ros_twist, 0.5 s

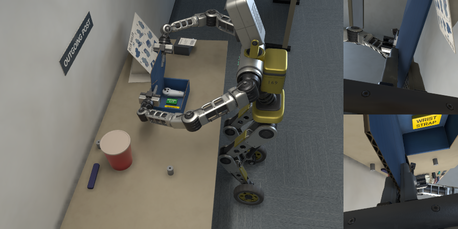R 563 -68 215, 4 71 -71, -100 0 -5, 2. L 560 102 194, -1 -100 0, 100 -1 5, 9. Base. Camera 40 1435 1501, 21 -64 -73, -97 -22 -8

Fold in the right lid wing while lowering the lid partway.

right_twist: {linear: {x: 0.000, y: 0.000, z: 0.000}, angular: {x: 0.00, y: 0.00, z: 0.01}}
right_gripper: {position: 0.018}
left_twist: {linear: {x: 0.000, y: 0.000, z: 0.000}, angular: {x: 0.00, y: 0.00, z: 0.00}}
left_gripper: {position: 0.000}
cmd_vel: {linear: {x: 0.000, y: 0.000}, angular: {z: 0.000}}
